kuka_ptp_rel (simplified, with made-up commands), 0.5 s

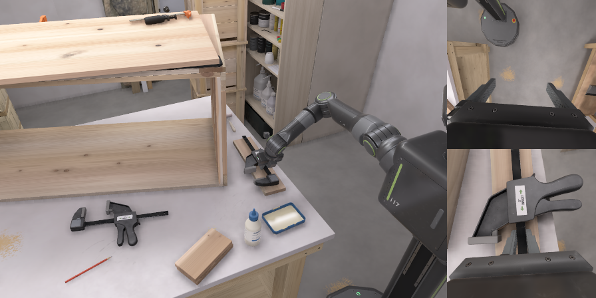R joints -23 81 109 -129 80 114, 303 -618 954, -2 -41 -91, -100 7 0, 19. L joints 12 147 130 145 -68 25, 310 320 1285, 0 0 -100, 0 100 0, 110. Torso joints 793. Camera 928 413 1998, -30 -73 -62, -92 39 -2

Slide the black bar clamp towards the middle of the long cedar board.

R: PTP_REL {A1 -0.29, A2 0.23, A3 0.11, A4 0.02, A5 -0.34, A6 0.29}
R: GRIP(34.6)
L: PTP_REL {A1 0.13, A2 0.00, A3 0.05, A4 0.03, A5 -0.06, A6 0.04}
